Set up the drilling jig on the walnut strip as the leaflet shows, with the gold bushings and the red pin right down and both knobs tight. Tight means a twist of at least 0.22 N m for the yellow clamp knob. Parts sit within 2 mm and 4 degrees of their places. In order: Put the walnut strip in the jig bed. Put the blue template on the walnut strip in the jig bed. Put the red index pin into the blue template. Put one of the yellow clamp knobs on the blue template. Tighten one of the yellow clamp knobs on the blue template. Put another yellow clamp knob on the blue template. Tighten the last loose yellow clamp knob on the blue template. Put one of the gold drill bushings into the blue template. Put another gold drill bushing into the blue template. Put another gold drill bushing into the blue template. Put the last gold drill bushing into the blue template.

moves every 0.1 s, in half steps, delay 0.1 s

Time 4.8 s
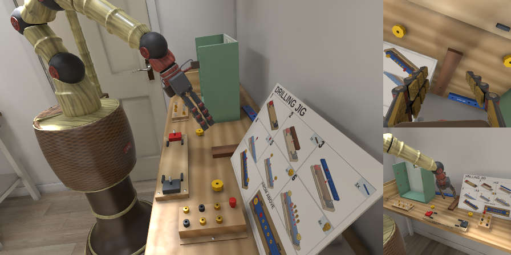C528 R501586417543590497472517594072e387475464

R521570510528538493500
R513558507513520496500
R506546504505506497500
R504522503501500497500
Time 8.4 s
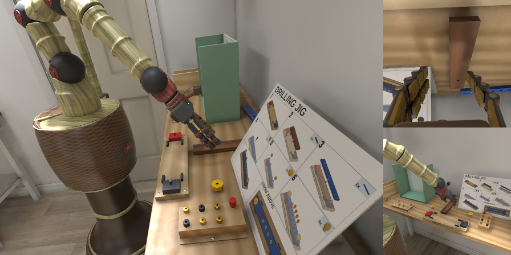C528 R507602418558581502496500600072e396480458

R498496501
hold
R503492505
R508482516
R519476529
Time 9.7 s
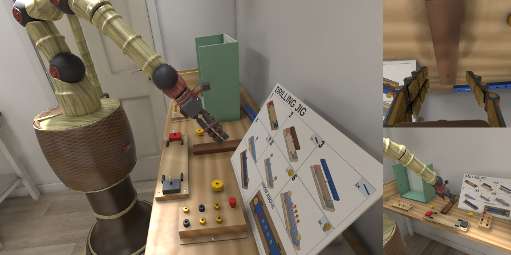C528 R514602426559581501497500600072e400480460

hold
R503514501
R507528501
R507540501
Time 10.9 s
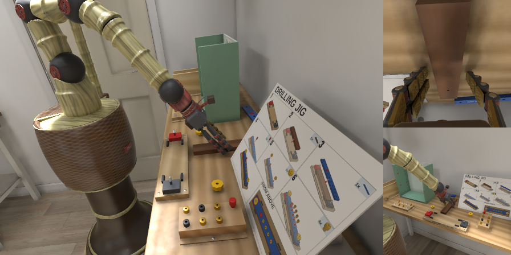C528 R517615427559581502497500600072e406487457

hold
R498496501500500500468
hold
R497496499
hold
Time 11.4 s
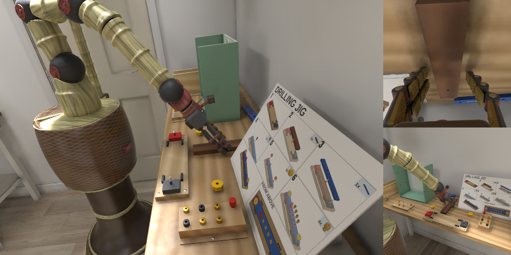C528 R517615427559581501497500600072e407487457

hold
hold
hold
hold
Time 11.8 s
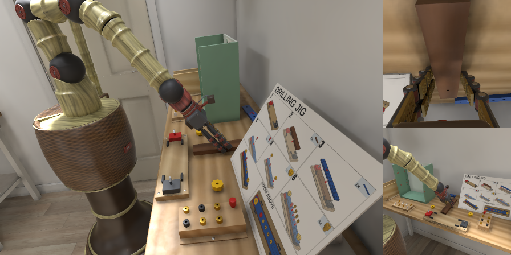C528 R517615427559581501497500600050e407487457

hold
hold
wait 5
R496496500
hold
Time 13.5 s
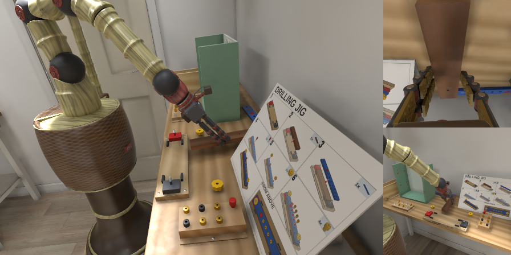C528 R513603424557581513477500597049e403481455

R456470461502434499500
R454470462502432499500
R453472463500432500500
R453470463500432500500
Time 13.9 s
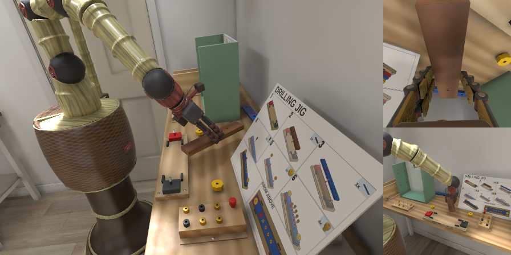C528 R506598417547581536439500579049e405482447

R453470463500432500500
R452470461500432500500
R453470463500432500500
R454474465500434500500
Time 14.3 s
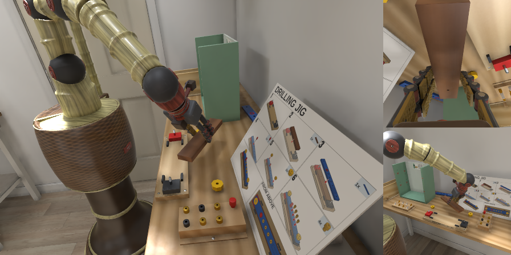C528 R496592409524581553409500542049e411485435

R454488467500436500500
R458504469500442500500
R472522480500462500500
R487530493500484500500
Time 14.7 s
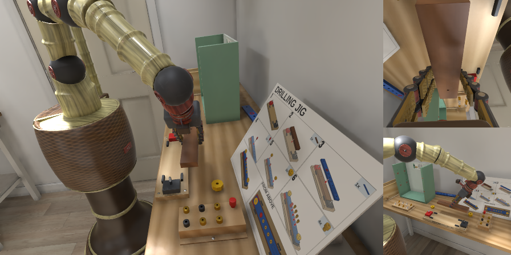C528 R488592401500581559400500500049e418489427

R495522503
R497506504500498500500
Re515482486
hold
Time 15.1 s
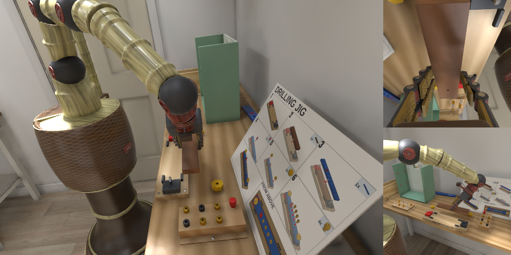C528 R487596401497581559400500496049e420492425

Re512488492
hold
hold
hold
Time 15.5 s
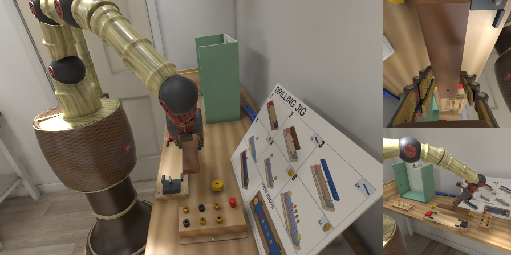C528 R487596401497581559400500496049e421490424

hold
R497496504
R498494505
hold
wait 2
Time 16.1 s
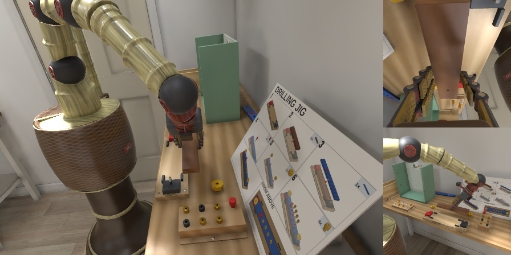C528 R487596401497581559400500496049e421490424

R484504508
R466510517497502499500
R445518525495502498500
R438520528
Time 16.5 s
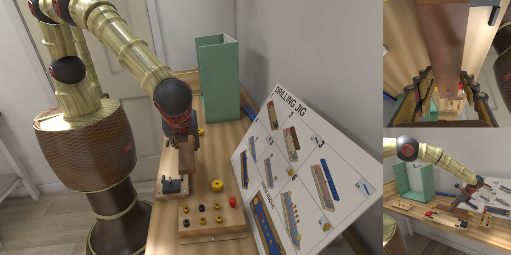C528 R483598403498581558400500497049e419489425

R440524528496500500500
R451526522496500500500
R470524512
R486522507
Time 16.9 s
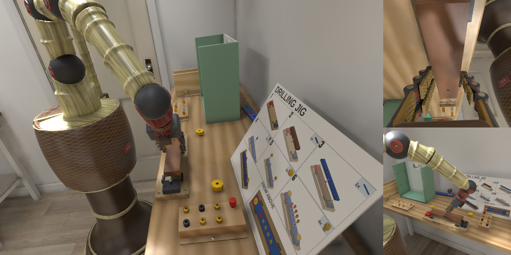C528 R471604408499583555400501497049e412485430

R496514506
R498506510
R498500510502500499500
R496502506504500500500
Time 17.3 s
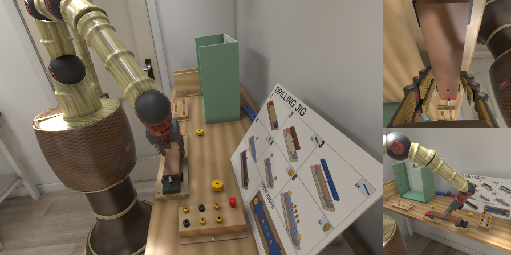C528 R471607409499583555400501497049e412486430

R498506505506500499500
R498508505504500500500
R498510505
R497510504
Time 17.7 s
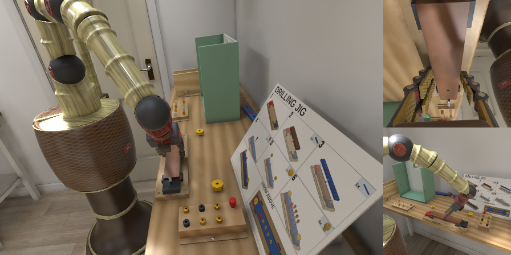C528 R471609408499582558400501497049e413488428

R497508504
R497506504
hold
hold
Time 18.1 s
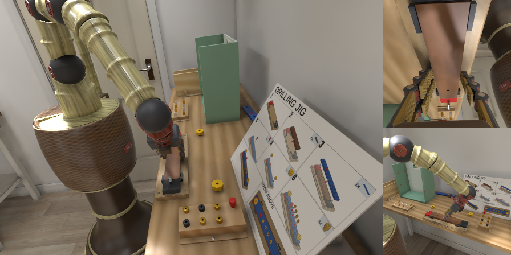C528 R471611408499582557400501497049e414489428

R499500503502500499520
hold
hold
hold
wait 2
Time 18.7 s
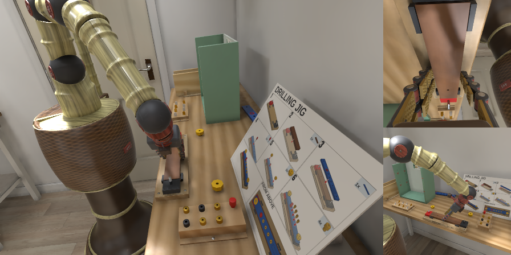C528 R471611408499582558400501497049e414489427

hold
hold
hold
hold
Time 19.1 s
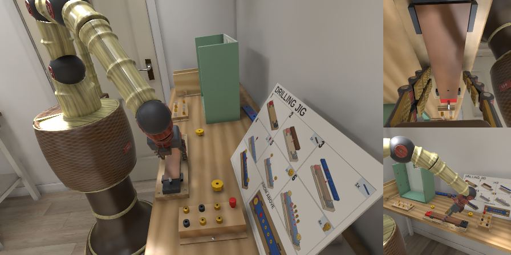C528 R471611408499581558400501497065e414489427

R497496504
hold
hold
hold
R499480498
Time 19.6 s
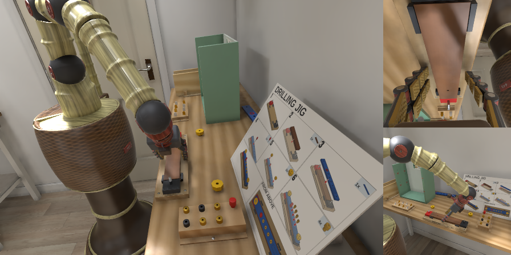C528 R471611409499581558400501497069e414489427

R502460495500500500509
R519440502
R538438517497500499500
R565456541497498499500
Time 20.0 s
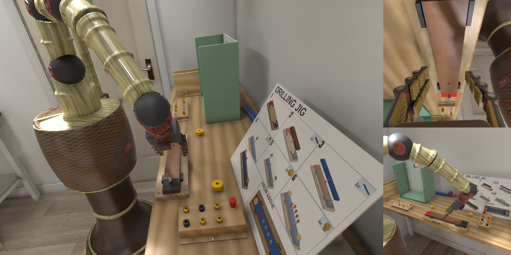C528 R472604408499581558400501497069e413486428

R587478562498498496500
R599492574498498496500
R602494575498498496500
R601492573497498495500
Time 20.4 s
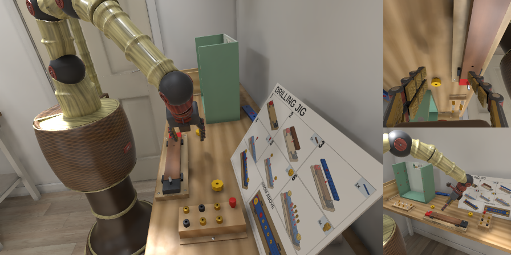C528 R489599419500583556400503495078e420484434

R599494574497498495500
R599492574497498495500
R599494574497498495500
R601492573497500495500
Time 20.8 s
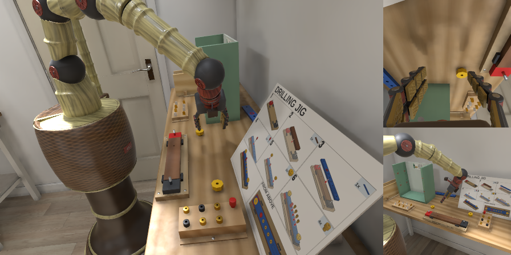C528 R510598435500584555400505493078e430486441

R601492573497500495500
R600492571497498495500
R600494571497498495500
R600494571497498495500
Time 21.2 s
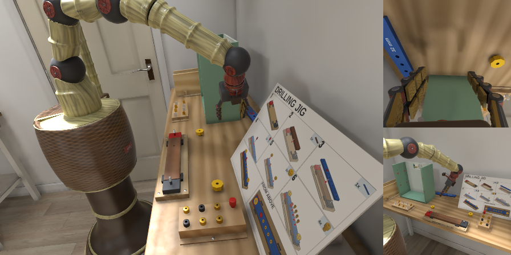C528 R532597450501585553401507491078e442491447

R596496568496500493500
R581508560
R562524549500500496500
R536536531
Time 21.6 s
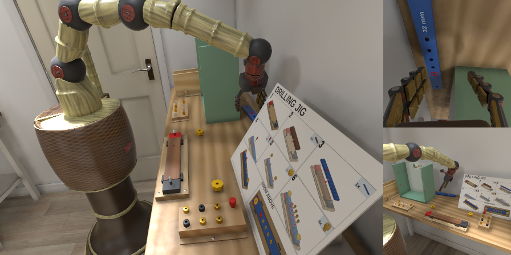C528 R552597465502586551401509490078e454498453

R514536515500500496500
R500522504
hold
hold
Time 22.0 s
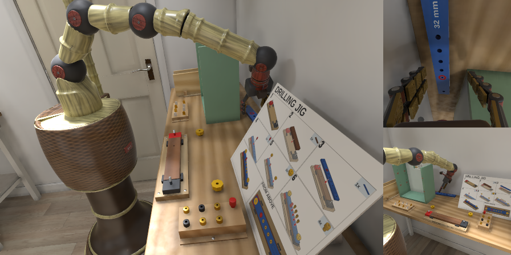C528 R557604470503586551401510489078e458505455

Re506534499
hold
hold
R500510500500500500500
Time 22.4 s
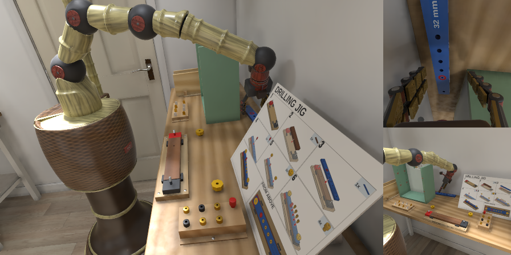C528 R557604470504586551401511489078e457506456

R501526502500498500500
R500538504
R501538506500498500500
R499534507
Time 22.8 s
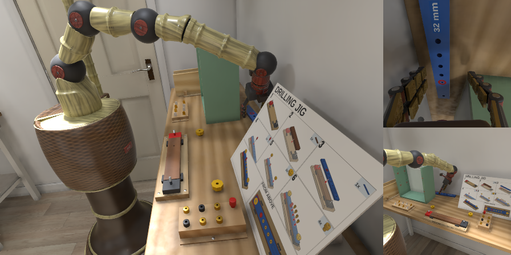C528 R557609471503586551401510488078e459509456

R496528506
R495514503
R496504500
hold
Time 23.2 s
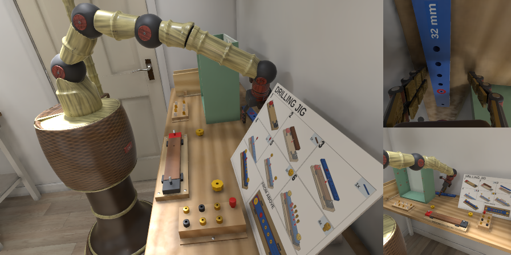C528 R557616472502586551401510487078e461513456

hold
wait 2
R496494497
R496494496
hold
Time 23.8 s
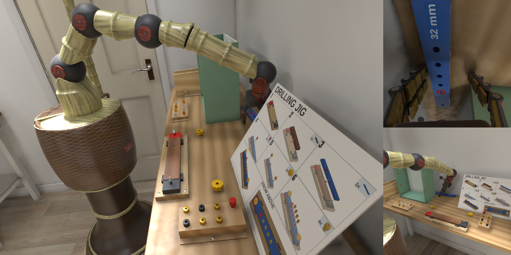C528 R558616472503586550401510487078e461513456

hold
hold
R497496499500500500468
hold
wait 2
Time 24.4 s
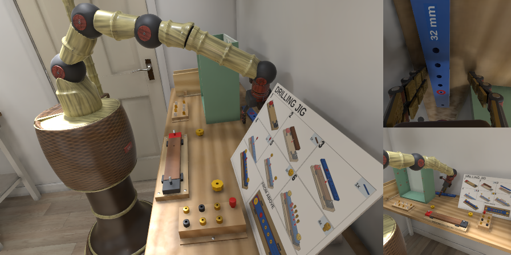C528 R557616472502586550401510487078e461513456

hold
hold
hold
hold
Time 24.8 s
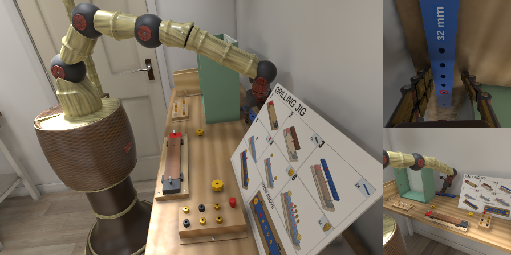C528 R558616472503586550401510488051e461513456

hold
hold
R497496499499500507500
R500492500497500517500
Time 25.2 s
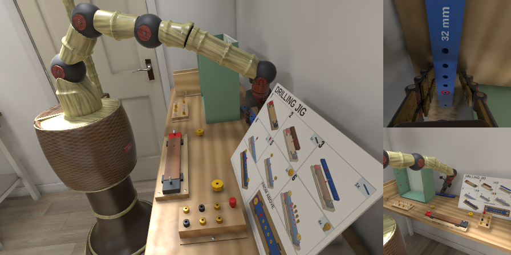C528 R557616472502586550401510488047e461513456

R502492499498498519484
hold
hold
hold
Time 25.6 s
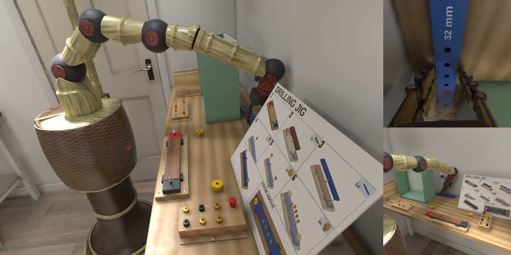C528 R558615472493587549401500487046e465517456

hold
hold
hold
hold
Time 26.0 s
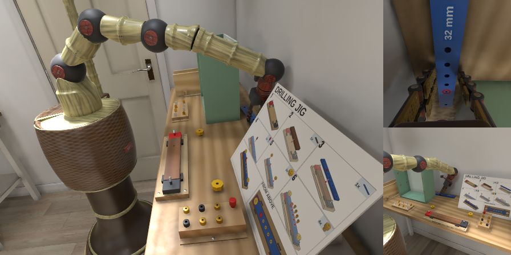C528 R558615472494587549401500487040e465517456

hold
hold
R496480493500502500500
R496464482500506500500
R488450457500518500500
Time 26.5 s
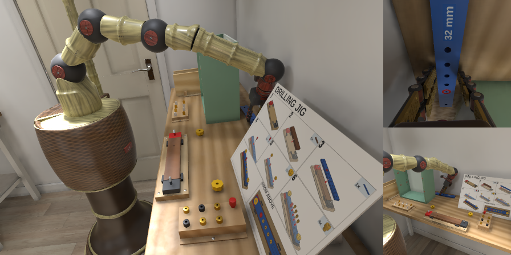C528 R558615471493587549401500487040e465517456

R474448435500532500500
R455454428500542500500
R443460435500548500500
R431466438500552500500
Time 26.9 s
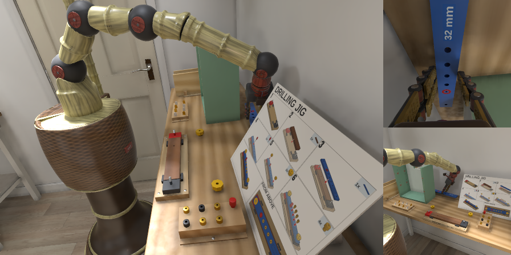C528 R554606460504587550400500509040e456504451

R421464436501552502500
R411464433501548502500
R405468431499534503500
R399472432499516503500
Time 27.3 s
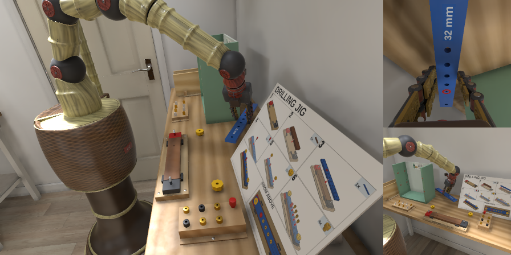C528 R538600446523586545411501545040e437486448

R396478435501496502500
R394482439501480502500
R393486442501468502500
R391486442500462500500
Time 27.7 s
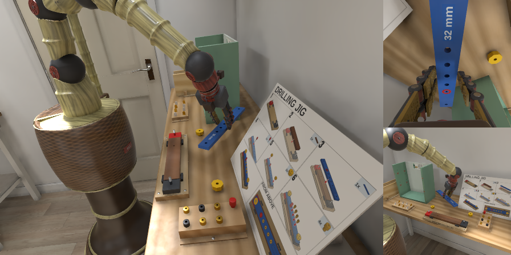C528 R517596432524587544412500547040e423478444

R389486443500460500500
R387484444501458502500
R389486443501458502500
R392488444501460502500
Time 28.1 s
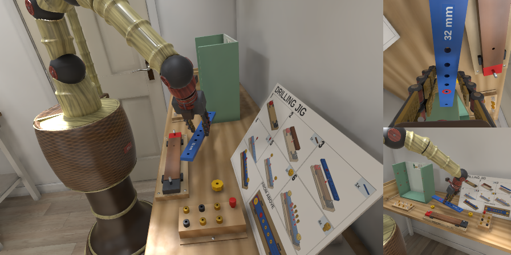C528 R494594420511587549402501522040e416475438

R401488449500462500500
R417494459500468500500
R449510474501480502500
R477520489499490503500
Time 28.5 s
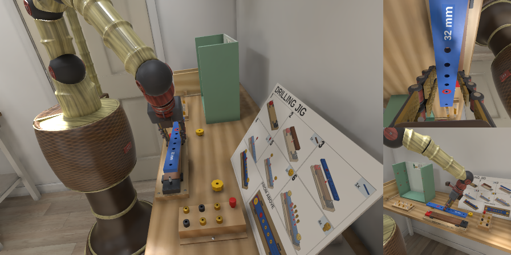C528 R474593409499587550400501496040e411474434

R495512498
hold
Re522476478
R496494502
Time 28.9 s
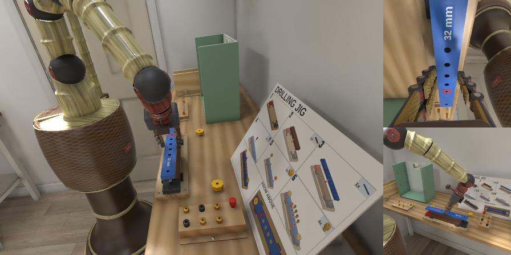C528 R471597407496587549400500492040e412475432

Re521482479
hold
hold
hold
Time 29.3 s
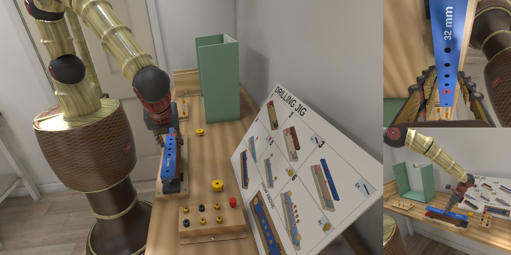C528 R471596407496587549400500492040e413473431

hold
hold
R498496505
hold
hold
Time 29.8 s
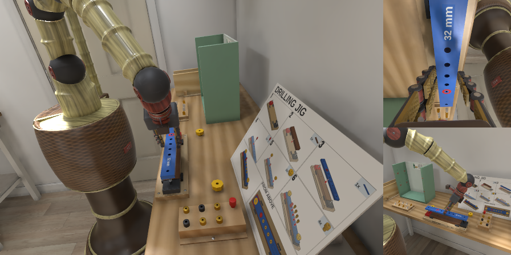C528 R471597407496587549400500492040e413473431

R499494503
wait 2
R499498503502500499500
R500504504
R500508504
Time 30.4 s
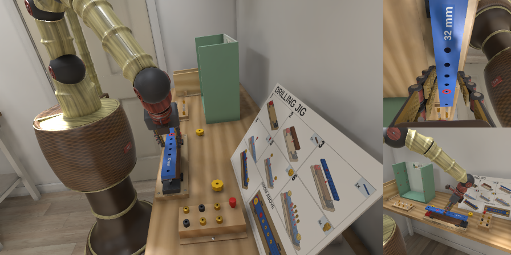C528 R471597407496586550400500492040e413474431

R499506503
R499504503
R498504501
R498506501
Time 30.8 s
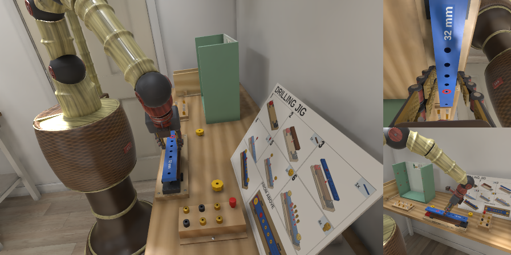C528 R471599408496586550400500492040e413475431

R498506501
R497508504
R497510504
R499512503
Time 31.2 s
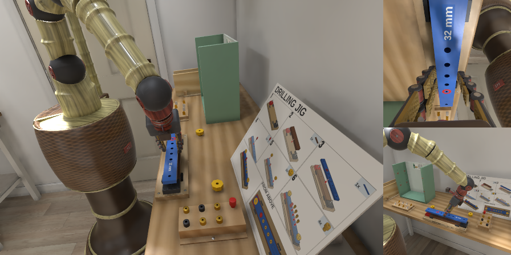C528 R471603408496586550400500492040e414476430

R499514503
R499512503
R498510501499500498500
R498504501
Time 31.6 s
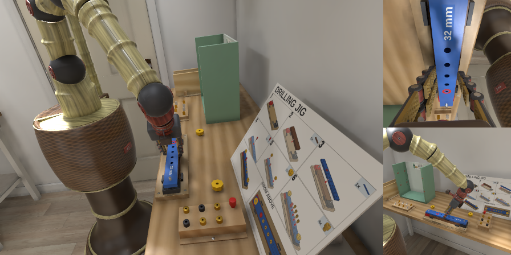C528 R471606408496586550400500492040e415478429

hold
R499498503
Re515494486
Re515494486
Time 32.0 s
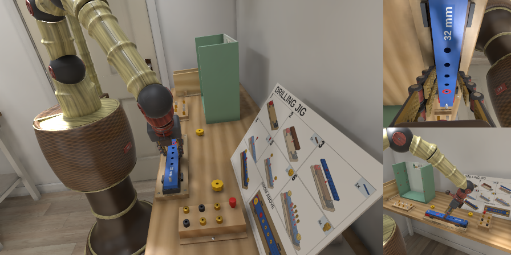C528 R471606408496587550400500492040e415478429

hold
hold
R499500503500500500515
hold
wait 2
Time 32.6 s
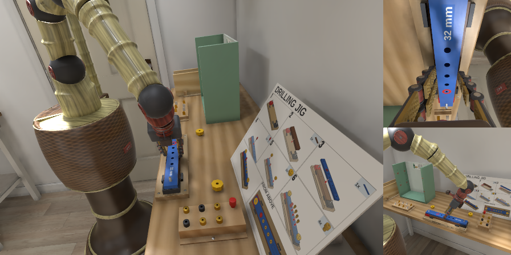C528 R471606408496587550400500492040e417477428

hold
hold
R497498504
hold
